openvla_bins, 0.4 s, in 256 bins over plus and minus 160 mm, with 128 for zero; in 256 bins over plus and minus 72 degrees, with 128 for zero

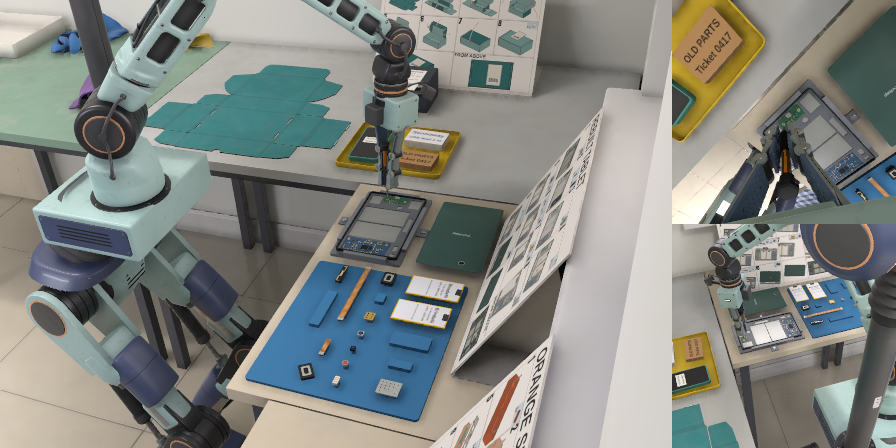R 105 -95 1528, 1 85 53, 62 41 -67, 11. Base. Camera 1642, -8 -82 -57

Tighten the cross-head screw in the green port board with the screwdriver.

128 129 126 135 198 176 11 128 128 128
